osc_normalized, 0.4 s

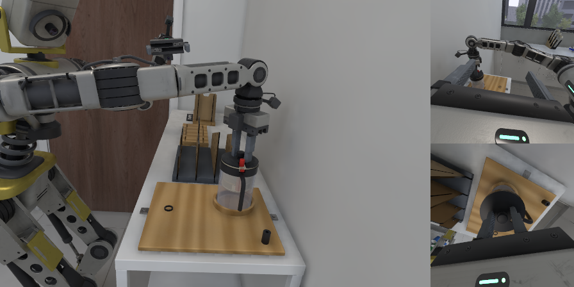R 609 -155 150, 4 3 -100, 61 -79 0, 34. L 384 113 379, 17 -98 -7, -98 -15 -16, 110. Base. Camera 475 -791 411, 9 93 -35, 99 -6 10

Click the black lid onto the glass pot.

[-0.073, -0.025, 0.202, 0.000, 0.000, 0.000, -0.34, 0.000, 0.000, 0.000, 0.000, 0.000, 0.000, -1.00, 0.000, 0.000, 0.000]
